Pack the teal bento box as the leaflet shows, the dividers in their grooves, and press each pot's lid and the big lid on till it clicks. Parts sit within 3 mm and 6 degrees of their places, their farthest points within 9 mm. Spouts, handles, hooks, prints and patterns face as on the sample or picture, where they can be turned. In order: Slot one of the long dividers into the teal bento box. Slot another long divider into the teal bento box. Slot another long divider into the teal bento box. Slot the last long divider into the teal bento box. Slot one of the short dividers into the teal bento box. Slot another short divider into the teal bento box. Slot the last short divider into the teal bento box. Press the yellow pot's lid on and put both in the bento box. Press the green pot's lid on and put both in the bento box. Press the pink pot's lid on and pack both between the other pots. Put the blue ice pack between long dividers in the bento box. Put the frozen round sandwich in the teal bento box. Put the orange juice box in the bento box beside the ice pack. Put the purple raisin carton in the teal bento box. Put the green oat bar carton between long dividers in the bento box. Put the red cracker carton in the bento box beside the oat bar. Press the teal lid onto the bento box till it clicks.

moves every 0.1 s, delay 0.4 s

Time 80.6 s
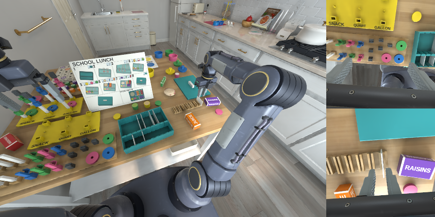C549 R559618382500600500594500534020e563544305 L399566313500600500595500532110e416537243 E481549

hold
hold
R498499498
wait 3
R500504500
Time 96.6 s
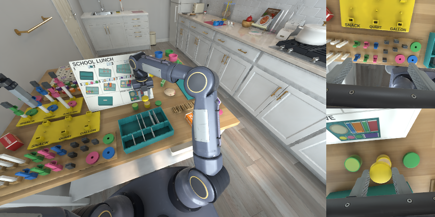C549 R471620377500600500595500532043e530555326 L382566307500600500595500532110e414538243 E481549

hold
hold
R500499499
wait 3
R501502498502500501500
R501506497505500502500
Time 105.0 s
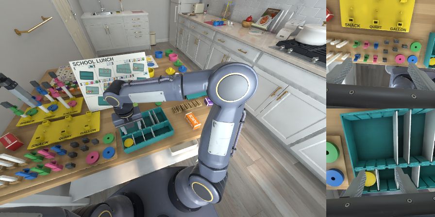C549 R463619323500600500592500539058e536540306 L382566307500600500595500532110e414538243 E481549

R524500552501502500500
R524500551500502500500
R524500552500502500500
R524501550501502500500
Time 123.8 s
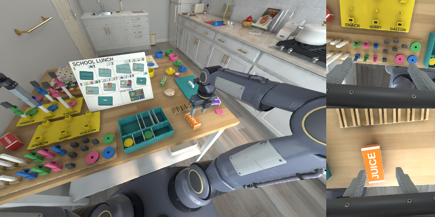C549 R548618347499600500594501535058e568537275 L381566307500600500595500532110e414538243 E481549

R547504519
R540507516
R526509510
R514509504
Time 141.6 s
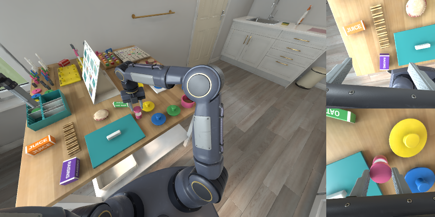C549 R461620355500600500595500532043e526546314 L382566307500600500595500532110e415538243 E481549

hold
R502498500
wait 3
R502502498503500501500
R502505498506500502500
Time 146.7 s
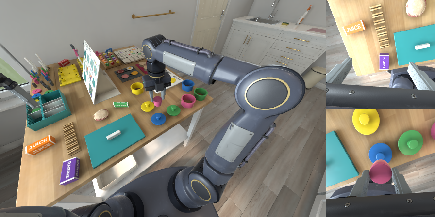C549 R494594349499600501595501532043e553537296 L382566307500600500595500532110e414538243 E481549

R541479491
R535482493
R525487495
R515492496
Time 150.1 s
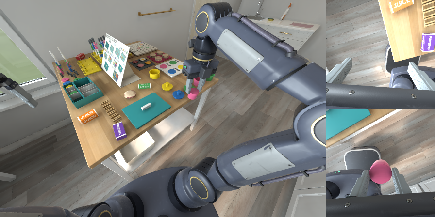C549 R530576342500600501595500532043e570538279 L382566308500600500595500532110e416538246 E481549

B500507499
B501514499
B501523499
B501532498
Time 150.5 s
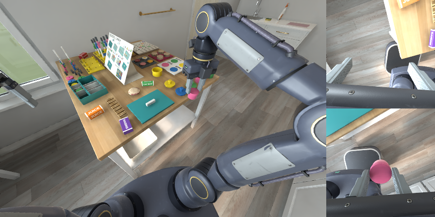C549 R530576342500600501595500532043e569538277 L382566308500600500595500532110e415538244 E481549

B501540497
B502546497
B503552497
B503558496
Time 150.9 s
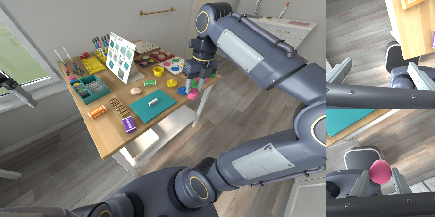C549 R530576342499600500595501532043e570538277 L381566307500600500595500532110e415538244 E481549

B503563496
B503566496
B503570495
B503571495
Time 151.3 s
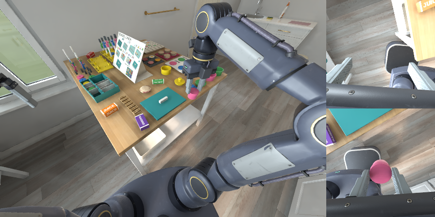C549 R530576342499600500595500532043e571538277 L381566307500600500595500532110e417538244 E481549

B503572495
B503573495
B503571495
B503568496
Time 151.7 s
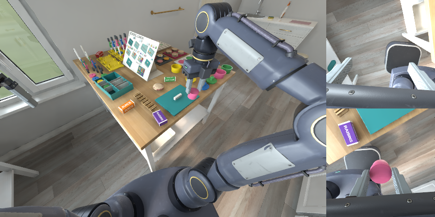C549 R530576342500600500595500532043e572538278 L382566307500600500595500532110e418538244 E481549

B503565496
B503562496
B503556496
B502552496
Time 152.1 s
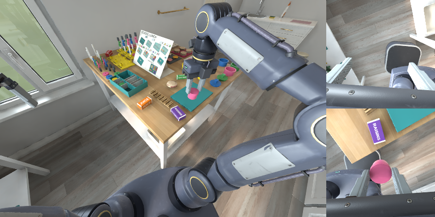C549 R530576342500600500595500532043e572538278 L382566307500600500595500532110e418538244 E481549

B502546497
B501539498
B501531498
B501522498
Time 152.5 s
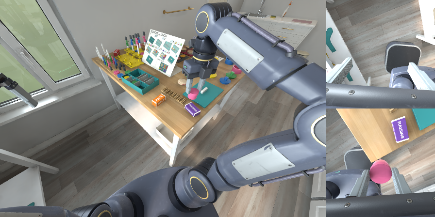C549 R530576342500600500595500532043e571538277 L382566307500600500595500532110e417538244 E481549

B501513499
B501506500
B509502502
B524502504
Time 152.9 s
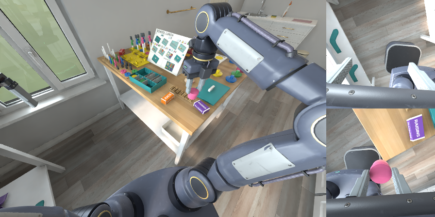C549 R530576342500600500595500532043e569538277 L382566307500600500595500532110e415538243 E481549

B540504507
B548506509
B547506509
B539505507
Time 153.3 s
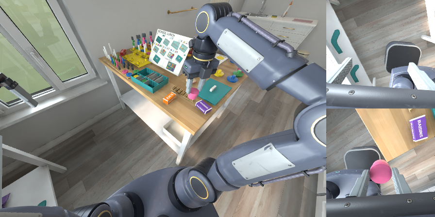C549 R530576342500600501595500532043e568538277 L382566308500600500595500532110e414538244 E481549

B524503504
hold
B500500500
B500499500
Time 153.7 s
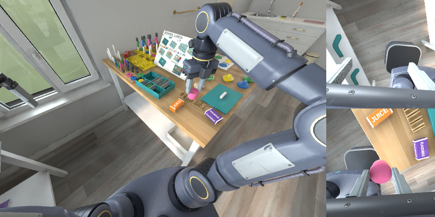C549 R530576342500600500595500532043e570538274 L382566307500600500595500532110e415538241 E481549

B503500501
B504500501
B504501501
B505501501
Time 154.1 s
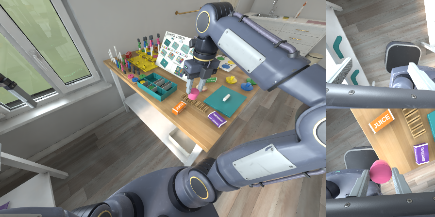C549 R531576341500600501595500532043e569538276 L382566307500600500595500532110e414538243 E481549

B506501501
B507500501
B507500501
B507501501
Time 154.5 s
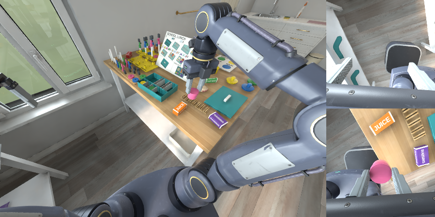C549 R530576342500600500595500532043e569538276 L381566307500600500595500532110e414538243 E481549

B508501501
B509501502
B510501502
B510501502
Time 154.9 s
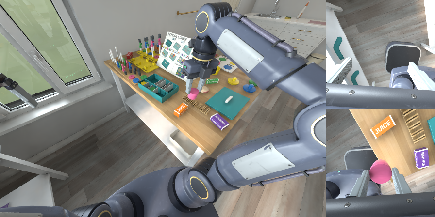C549 R530576342500600500595500532043e568538276 L381566307500600500595500532110e414538243 E481549

B510501502
B510501502
B511501502
B511501502
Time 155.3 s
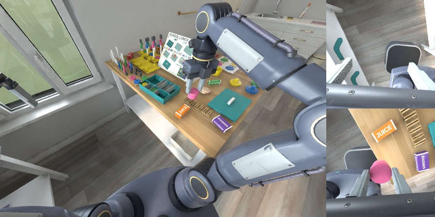C549 R530576342500600500595500532043e569538276 L381566307500600500595500532110e414538243 E481549

B511501502
B511502502
B511502502
B511501502
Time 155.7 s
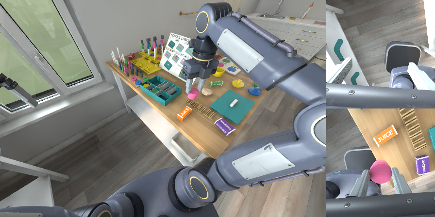C549 R530576342500600500595500532043e569538276 L381566307500600500595500532110e414538243 E481549

B511501502
B511501502
B510501502
B510501502
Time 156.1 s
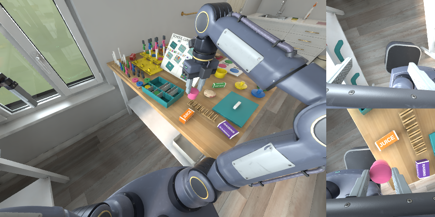C549 R530576342500600500595500532043e569538276 L382566307500600500595500532110e415538243 E481549

B509501501
B509501501
B509501502
B508501502
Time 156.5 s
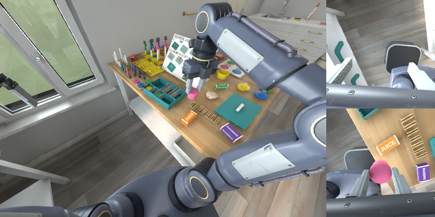C549 R530576342500600500595500532043e569538276 L382566307500600500595500532110e414538243 E481549

B507501501
B506501501
B506500501
B505500501
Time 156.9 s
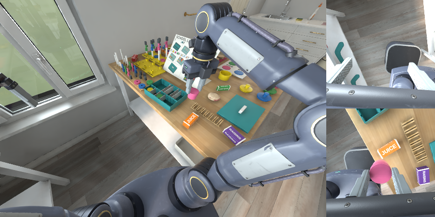C549 R530576342500600500595500532043e568538276 L382566307500600500595500532110e414538243 E481549

B505501501
hold
B503500500
hold
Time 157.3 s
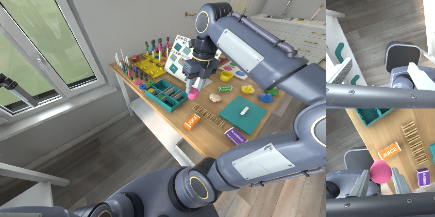C549 R530576342500600500595500532043e569538276 L382566307500600500595500532110e414538243 E481549

hold
hold
hold
hold
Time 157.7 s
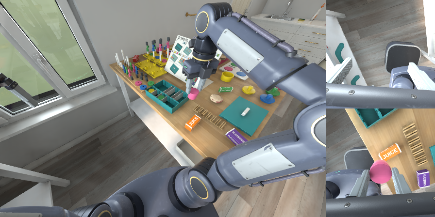C549 R530576342500600500595500532043e569538276 L382566307500600500595500532110e414538243 E481549

R497502503
R493505509500501500500
R486509517500504500500
R480513525500508500500
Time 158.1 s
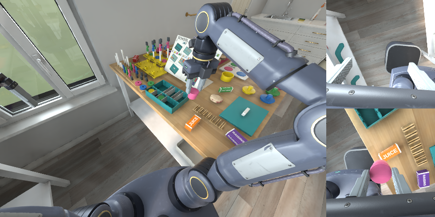C549 R530576342500600500595500532043e568538276 L382566307500600500595500532110e414538243 E481549

R478515528500513500500
R478515529500517500500
R477515528501519500500
R478514527501519500500
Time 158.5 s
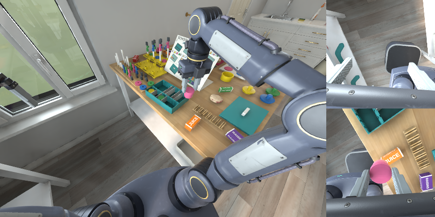C549 R527578346500600500596500530043e566537281 L381566307500600500595500532110e414538243 E481549

R478514528501519500500
R478515529501519501500
R478515527500518500500
R478515528500518500500
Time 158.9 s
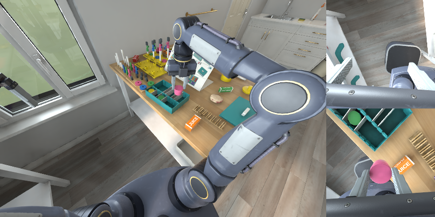C549 R517585358500600500600500507043e558538292 L382566307500600500595500532110e414538243 E481549

R478514528501518500500
R478514528501519500500
R478515527500519500500
R478516527500518501500
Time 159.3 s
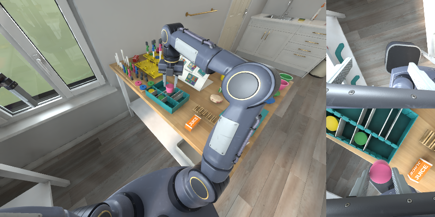C549 R508591371500600500598500479043e548540304 L382566307500600500595500532110e414538243 E481549

R479518527501518501500
R481520525501518500500
R483525522500515500500
R486528518500510500500
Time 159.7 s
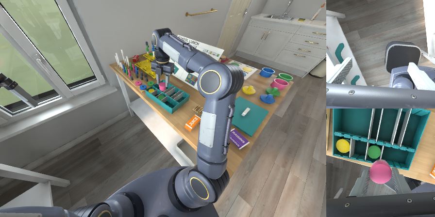C549 R498598383501600500588499453043e537546316 L382566307500600500595500532110e414538243 E481549

R492524511501505500500
R497515504501502500500
R500507500
hold
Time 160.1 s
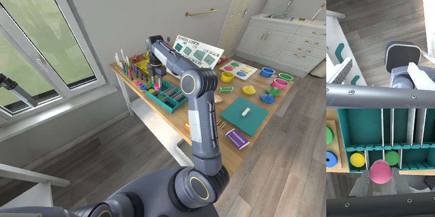C549 R489607394500600500574500433043e527554326 L382566307500600500595500532110e414538243 E481549

hold
hold
hold
hold
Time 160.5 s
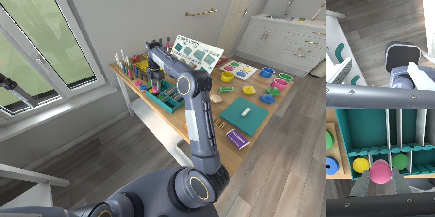C549 R487615397500600500570500429043e524558328 L382566307500600500595500532110e414538243 E481549

R502499499
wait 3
R500502499
R499506499
R500512499
R501515500
R501517499
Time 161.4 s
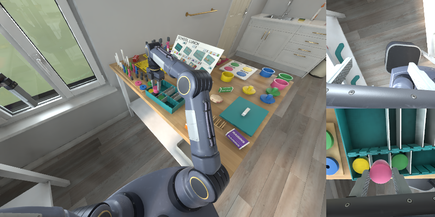C549 R487615397500600500570500429043e525557328 L382566307500600500595500532110e414538243 E481549

R500515499
R500511499
R501507499500500501510
R501504499500500501507
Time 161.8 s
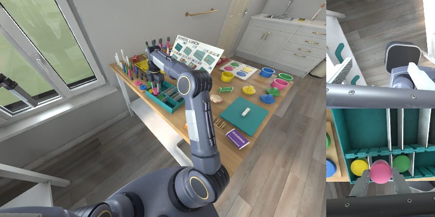C549 R487620397500600500570500429043e525558329 L382566307500600500595500532110e414538243 E481549

hold
hold
hold
hold
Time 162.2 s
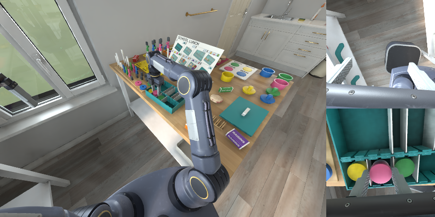C549 R487625397500600500570500429043e525558329 L382566307500600500595500532110e414538243 E481549

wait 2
R501494499
R502487497500499500500
R508478489500496500500
R515473481500493500500
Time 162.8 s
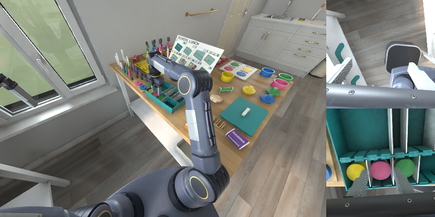C549 R487625397500600500570500429050e525558329 L382566307500600500595500532110e414538243 E481549

R521473475500488500500
R523477472500484500500
R523479471500481500500
R523480470500481500500
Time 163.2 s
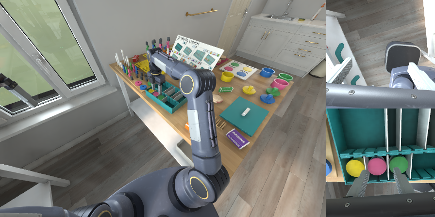C549 R489619394500600500573500432050e527556327 L382566307500600500595500532110e415538243 E481549

R524482471500481500500
R524482471499481500500
R523482471499481500500
R522482471500481500500
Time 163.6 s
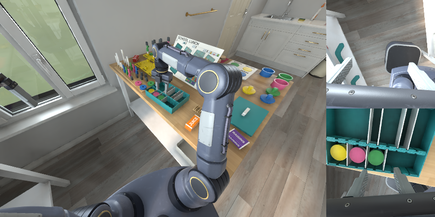C549 R498609383500600500587501451050e537547317 L382566307500600500595500532110e414538243 E481549

R523482471500482499500
R524481470500481499500
R523481471499481500500
R523482471499482500500
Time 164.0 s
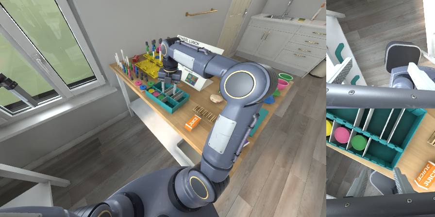C549 R508602371499600500597501477050e548541306 L382566307500600500595500532110e414538243 E481549

R523482471500482500500
R523482470500482500500
R523482471499485500500
R522482472499490500500
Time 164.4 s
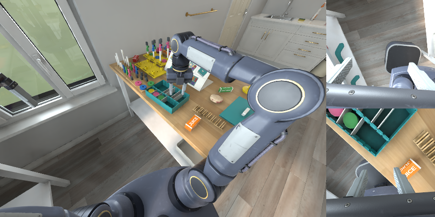C549 R517594359500600500600500505050e558538293 L382566307500600500595500532110e414538243 E481549

R517486478500495500500
R511491486
R505496493
hold
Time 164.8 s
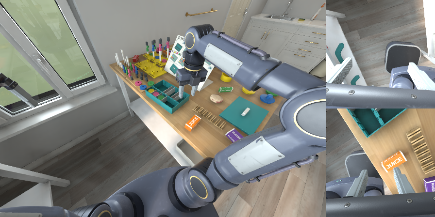C549 R526588348500600500596500527050e566537281 L382566307500600500595500532110e414538243 E481549

hold
hold
hold
hold
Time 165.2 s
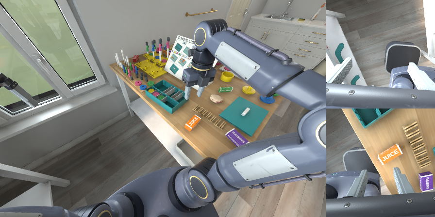C549 R531584342500600500595500531050e569538275 L381566307500600500595500532110e414538243 E481549

B496499503
B489498507
B480496513
B471493518
B463491523
B456490528
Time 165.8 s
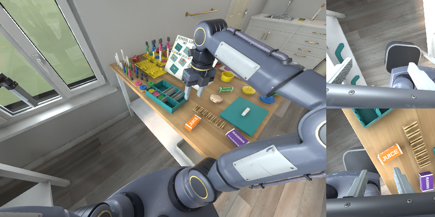C549 R531584342500600500595500531050e570538274 L382566307500600500595500532110e414538243 E481549

B450488533
B446487536
B440485539
B436484541
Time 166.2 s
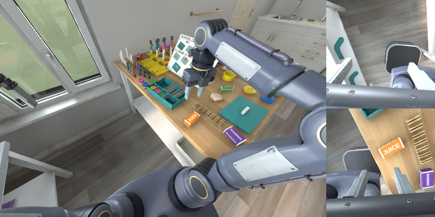C549 R531584341500600500595500531050e570538274 L382566307500600500595500532110e415538242 E481549

B433483544
B431483545
B429482546
B431483545
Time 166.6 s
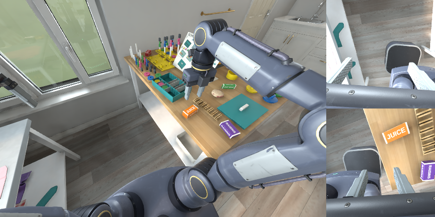C549 R531584341500600500595500531050e570538274 L382566307500600500595500532110e415538243 E481549

B431483545
B434484543
B436484541
B441485538
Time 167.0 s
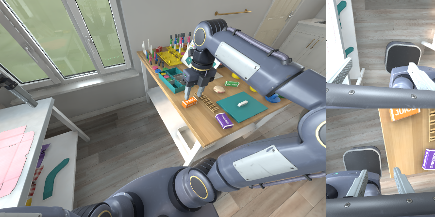C549 R531584342500600500595500531050e571538273 L382566307500600500595500532110e416538239 E481549

B447487535
B452489532
B457490528
B465492522
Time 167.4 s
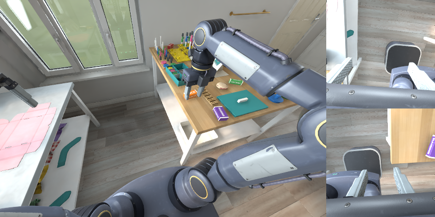C549 R531584342500600500595500531050e571538273 L382566308500600500595500532110e416538239 E481549

B474494517
B482496512
B489498507
B496498503
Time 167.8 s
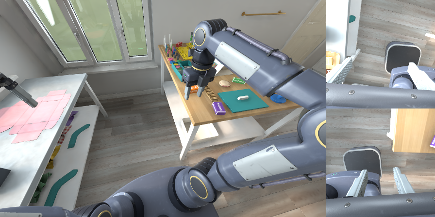C549 R531584342500600500595500531050e569538275 L381566308500600500595500532110e414538244 E481549

B500497500
B500493499
B498489499
B498485500
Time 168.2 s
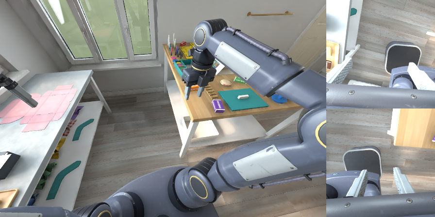C549 R531584342500600500595500531050e569538275 L381566308500600500595500532110e414538243 E481549

B498481499
B497477499
B496473499
B496470499
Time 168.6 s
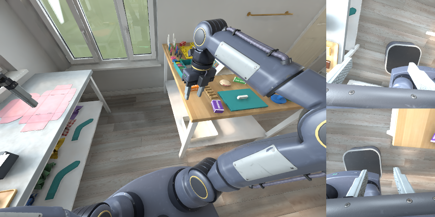C549 R531584342500600500595500531050e570538275 L382566307500600500595500532110e415538243 E481549

B496467498
B495462498
B495459499
B495455499
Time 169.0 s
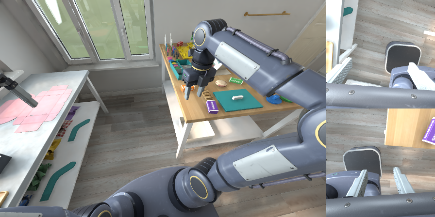C549 R531584342500600500595500531050e570538275 L382566307500600500595500532110e414538243 E481549

B494452498
B493448497
B493447498
B493444498
